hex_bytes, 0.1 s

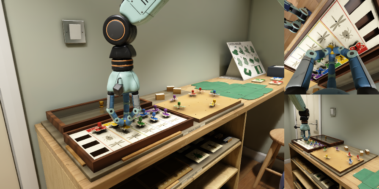R -55 223 530, 0 100 0, -84 0 54, 5, tips 0 -9 146, 10 6 146, -9 6 146. Base. Camera 291, -1 27 96, 100 3 0

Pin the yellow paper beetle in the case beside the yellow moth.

7FB7F9816800800800FFF800800800800800800800800800800800800
